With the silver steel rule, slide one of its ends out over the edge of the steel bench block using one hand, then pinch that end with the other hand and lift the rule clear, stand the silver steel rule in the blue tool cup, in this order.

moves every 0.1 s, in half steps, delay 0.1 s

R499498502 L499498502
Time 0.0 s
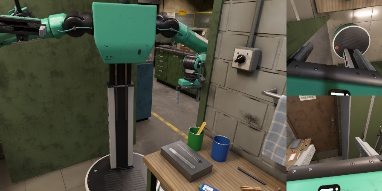C521 R414507388537512408408492462110e319521490 L564601496500600500403500475110e623545569

B499498504
B498493514
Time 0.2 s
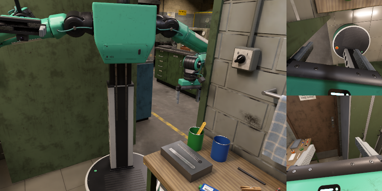C521 R414507388537512408408492462110e319521490 L564601496500600500403500475110e623546569

B496487527
B493481540
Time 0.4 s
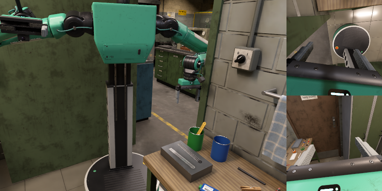C521 R417507386540512409409492459110e319521487 L564602499499600500404500473110e621546572

B491475552
R494498505 L497498503 B490470561
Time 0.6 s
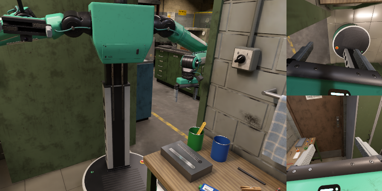C521 R423507384546512412412492453110e318521479 L562602506499600500406500466110e615546581

B490466568
B489464574
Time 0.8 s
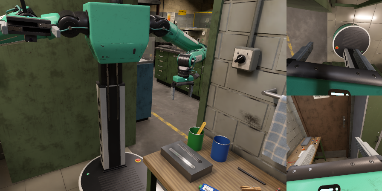C521 R431507381554512417417492445110e318521466 L558601516499600500409500458110e605545595

B489463576
B489463575
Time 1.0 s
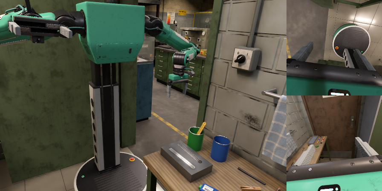C521 R442507377563512423424492436110e320521450 L553601526499600500415500448110e590545609

B489465573
B490468566
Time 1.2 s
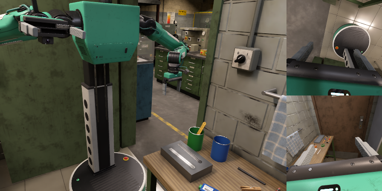C521 R452507376571512431431492428110e323521434 L546601536499600500421500438110e574545623

B491472558
B493477548
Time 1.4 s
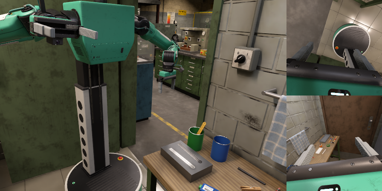C521 R462507375577512438438492422110e328521420 L540601543500600500427500431110e559545633

B494483536
B496489522
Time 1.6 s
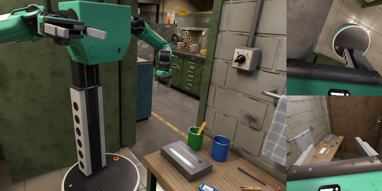C521 R468507375581512443444493418110e332521410 L535601548500600500432500426110e546546640

B498496509
hold
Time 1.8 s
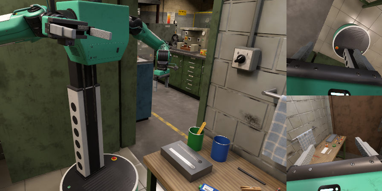C521 R471507375583512445446493416110e335521405 L533601550500600500434500425110e540546643

hold
hold
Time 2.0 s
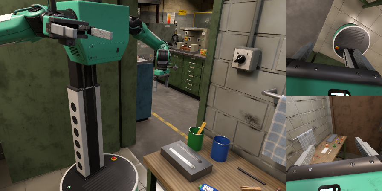C521 R471507376583512445446492416110e335521405 L533601550499600500434500425110e539545644

hold
R496500501 L498498499500500500497
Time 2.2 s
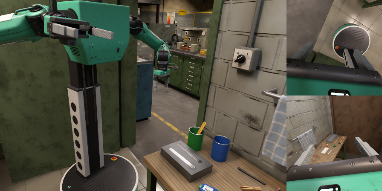C521 R471507376583512445446492416110e335521405 L533602550499600500434500425110e540545644

R500508508504500499500 L499500489498498499500
R506518516509500498491 L503502476498494501487
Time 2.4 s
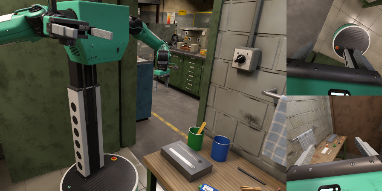C521 R471507376583512445446493416110e335521405 L533601550499600500434500425107e540546643

R513536527515498498500 L506506452496488501500
R518554537521498498487 L509508428493484502490
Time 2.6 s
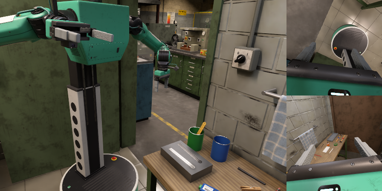C521 R472510378583514446446497416101e335521405 L534602546499600499437499423097e539549641

R520566544525498499500 L509510413491482502500
R522570546523498499493e522506484 L509510409491482502490
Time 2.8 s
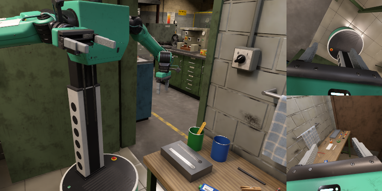C521 R474517382584518448447504416093e336519404 L535603537498600496441496419087e539559634

R523576549524496497500 L510510405493482502500
R525580556526496497493 L512510399493482502490
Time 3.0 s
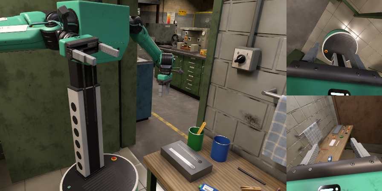C521 R477525387584522450447512416086e338519402 L536604527498600493447493416077e538568625

R526584558528496498500 L511510393491482502500e514546398
R526582558528496498493 L511512393491482502489e519530403
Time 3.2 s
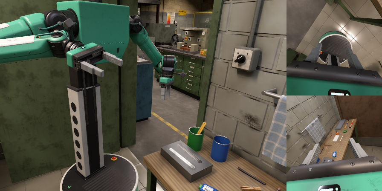C521 R480534393585526454449521417079e341529402 L537605516498600491453491412067e538576614

R526582558528496498500 L513512395491480502500e508530404
R526582558526498497493 L513512395489480501490
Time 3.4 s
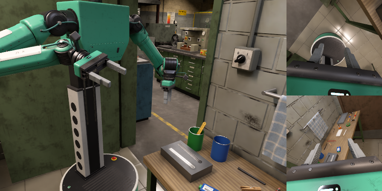C521 R483543399586529458450530419072e345541404 L539607504498599488459488410056e540579603

R527582556526498497500 L513510395489480501500
R526582558528496498493 L513510393491482502490
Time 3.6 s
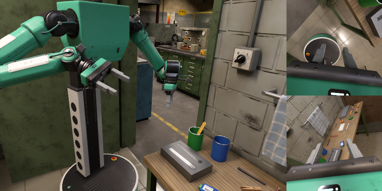C521 R486552405586532461451538422065e348551408 L540608492498599485466485407046e540583593

R526582558528496498500e525574547 L513512393491482502500
R527582556526498497492 L513512393489480501490
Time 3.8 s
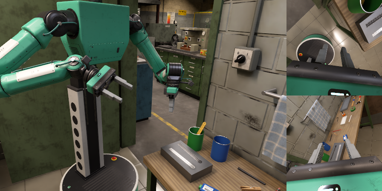C521 R489561410587535466452547426058e351559412 L541609480499598482472483406036e539585582

R527582556526498497500 L513510395489480501500
R528582559526496497493 L513512395491482502490
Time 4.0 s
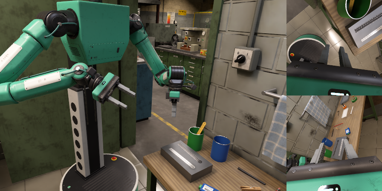C521 R492570416588538470453554430050e353567418 L543610469500598479479479404026e538587572

R528582559528496498500 L515512394491482502500
R527580556526496497493e520548552 L515512396491480502492
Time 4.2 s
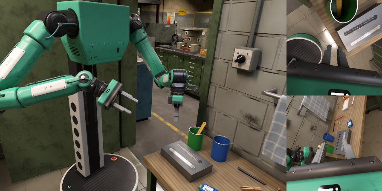C521 R495579423588539475455561435043e355573424 L544612457500597476485477404016e536587562

R526580558526498497500 L515512396489480501500
R526580558528498498496 L515512396489480501494
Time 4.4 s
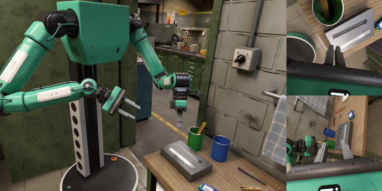C521 R498588428589541480456568441036e357579429 L546613445501597474493474404006e534586552

R528580559528496498500 L515510396489480501500
R529582557526496497500 L515512396491480502500
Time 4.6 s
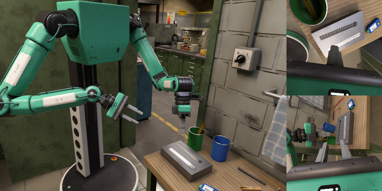C521 R501597434590542485457574448032e359583435 L547614434503596471500471404000e532585543

R530582553526498497500 L514516406491482502500e486468423
R534580548526498497500 L514520419489482501500e486470435
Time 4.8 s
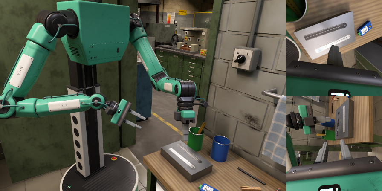C521 R505606440590542490458579455032e362586439 L548615422504595469506468405000e530582533

R537576536526496497500 L514534439490480499500e481482452
R539566522526496497500 L510550459491480502500e478492468
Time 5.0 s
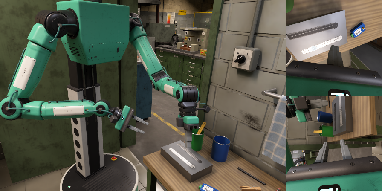C521 R508615445591542495459584463032e365589443 L550618414506594466513465407000e528578526

R531548509521498500500 L509550476493484502500
R520530504515498500500 L506538487494490500500
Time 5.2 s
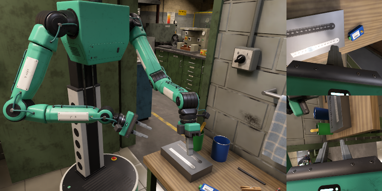C521 R513622446591541500461587471032e369591443 L551623409508593464519463409000e526577522

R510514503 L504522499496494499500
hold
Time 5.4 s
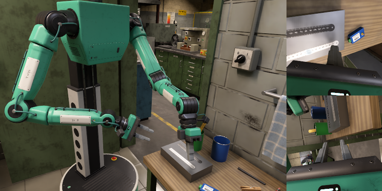C521 R514625446591541502461588474032e372591441 L551627408509592463522462410000e524577520

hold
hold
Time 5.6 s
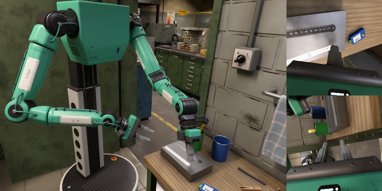C521 R514625446591541503461588474032e372591440 L551628408509592463522461410000e524577521

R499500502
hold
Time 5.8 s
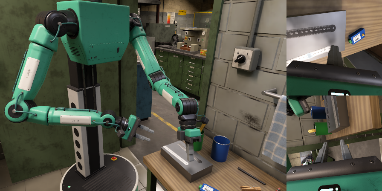C521 R514625447591541503461588474032e372591440 L551628408509592463522461411000e524577521

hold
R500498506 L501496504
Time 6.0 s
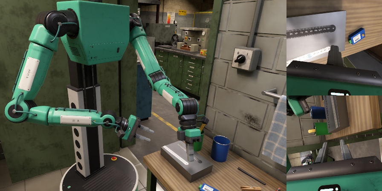C521 R514625446591541503461588474032e372591440 L551628408509592463522461411000e524577521

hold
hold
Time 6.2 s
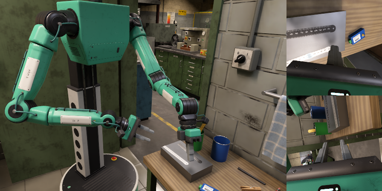C521 R514625447591541503461588474032e372591441 L551627408510592463522461411000e524577521

hold
L489500509
L478502516
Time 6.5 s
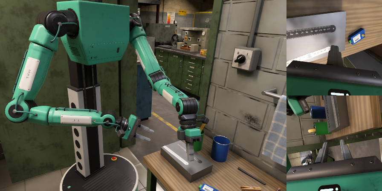C521 R515625447591541503461588474032e372591441 L551627408509592463522461411000e524577521

L471508520
L471512520
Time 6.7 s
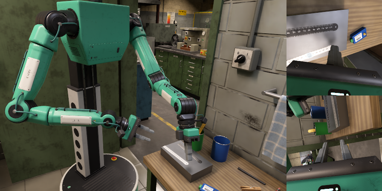C521 R515625447591541503461588474032e372591441 L549628410509592462523461411000e523579523

L481516515
L493518508
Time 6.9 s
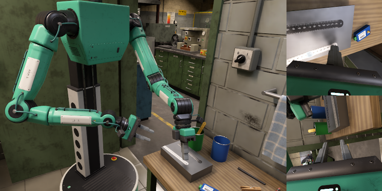C521 R514625447591541503461588474032e372591441 L546629412510592462522461411000e522581525

L499512504
L499504502
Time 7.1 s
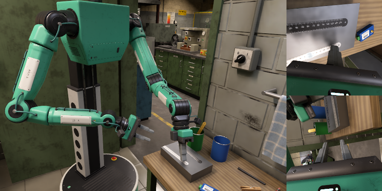C521 R514625447591541503461588474032e372591441 L545631412510592462522461411000e521582525

hold
hold
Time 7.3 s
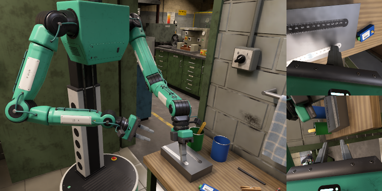C521 R514625447591541503461588474032e372591441 L545631412510592462522461411000e521582525

L496506507
L492506514
L483508528
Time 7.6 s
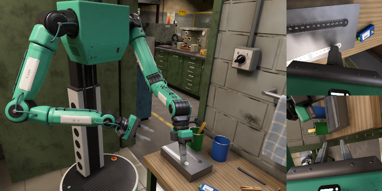C521 R514625447591541503461588474032e372591441 L545631412510592462522461411000e521582526

L475508541
L472508546
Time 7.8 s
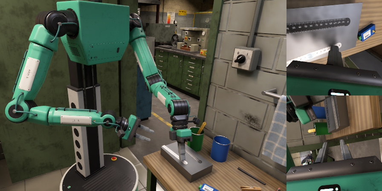C521 R514625447591541503461588474032e372591441 L544631414510592462522460411000e520584528

L472508544e496522541
L479508535
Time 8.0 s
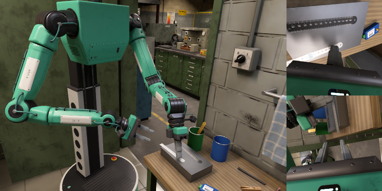C521 R514625447591541503461588474032e372591441 L541631419510592461522460411000e519587533

L486508525
hold
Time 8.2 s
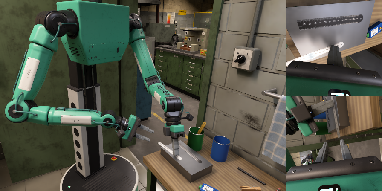C521 R514625447591541503461588474032e372591441 L539631422510592461522460411000e519589536

hold
hold
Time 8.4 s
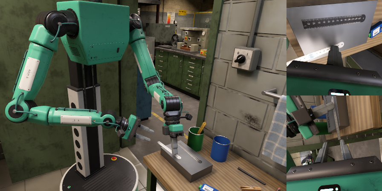C521 R514625447591541503461588474032e372591441 L538632423510592462522460411000e519589537

R510506501502498501500 L498496506
R521514500 L498482508
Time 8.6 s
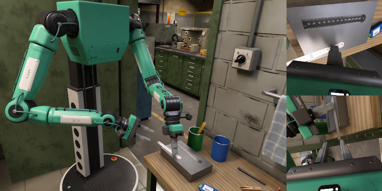C521 R515625447591541503461588474032e372591441 L538631423510592462522461411000e519589537

R534520498500496500500 L501466511500498500500
R544526499500496500500 L502454521498498499500
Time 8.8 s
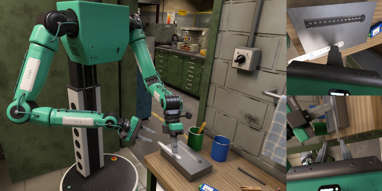C521 R518628447591542504461588475032e375591439 L538629424509592462523461411000e519589538

R548524500 L504462543498496499500
R544520505 L508472565498494499500
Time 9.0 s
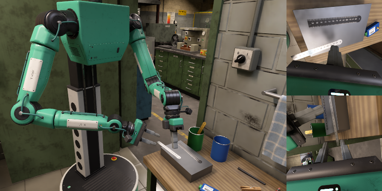C521 R523631446591542505461588474032e380592437 L538624426510592462523460411000e519590539

R536516505 L509474586496492499500e509520576
R525512506500500500468 L512470598497490497500e509518588
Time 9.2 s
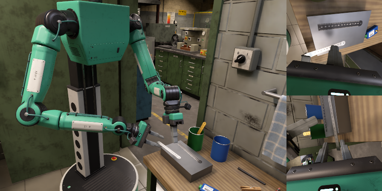C521 R527633446591541505461589474032e385593437 L539622434511591461526459412000e519592545

R513506504 L513470604497490497500e504516591
L511470602496490499528e500512590
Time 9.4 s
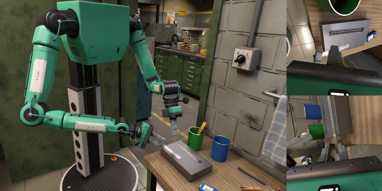C521 R530634447591541506461589474009e388593438 L540619445514591460529458414000e520594555

R500498500 L511472602496490499500e500508590
L513470602496490499540e500504592
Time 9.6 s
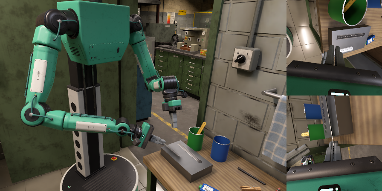C521 R530634447591541505461589474000e389593438 L542616456516590459532456416015e520595565

L511472602497490497529e498498591
L512472600497490497538e496494591
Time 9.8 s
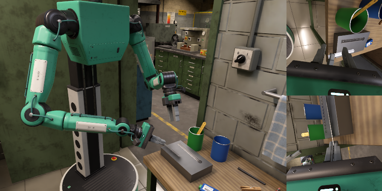C521 R530634447591541505461589474000e389593438 L543613467518589458535454418053e520596575

L510474591496490499500e496490582
L509476580498492499534
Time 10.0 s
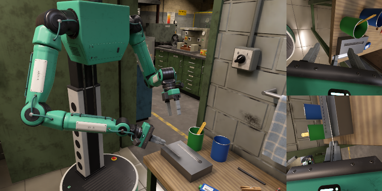C521 R530634447591541505461589474000e389593438 L544610477520588457537453420082e519595585

L506482556499494498500
L502490534
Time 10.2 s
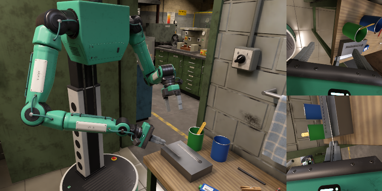C521 R530634447591542505461588474000e389593438 L545608485521588457539452422110e519594593

L500494515500498500500
L498498506
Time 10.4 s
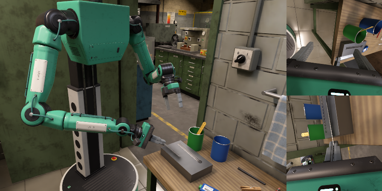C521 R530634447591542505461588474000e389593438 L546607488522588457540452422110e518593597

hold
hold
hold
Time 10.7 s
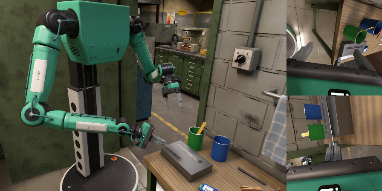C521 R530634447591542505461588474000e389593438 L546607488522588457540452422110e518593598

hold
R498498499
R496498499
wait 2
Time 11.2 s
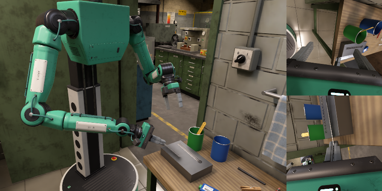C521 R530634447591542505461588474000e389593437 L546607488522588457540452422110e518593598

hold
R499486502e499500502
R499470502504502501500e498500501
